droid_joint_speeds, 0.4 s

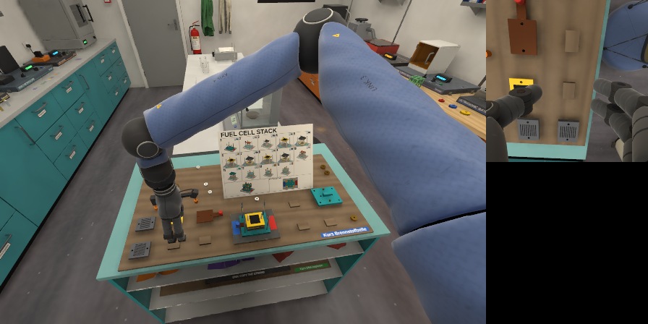R joints 103 0 -108 114 -69 4 18, 524 184 138, 0 0 -100, -100 -9 0, 67, tips 0 -45 177, 15 44 178, -15 44 178. Torso joints 773. Base. Head -4 42. Camera 141 -7 756, 74 -5 -67, -6 -100 0

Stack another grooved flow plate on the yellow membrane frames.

[-0.12, -0.40, -0.01, -0.38, 0.01, 0.00, 0.04, 0.55, 0.000, 0.000, 0.000, 0.000, 0.000, 0.000, 0.000, 0.000, 0.000, -0.002, 0.000, 0.000, 0.000, 0.00, 0.00]
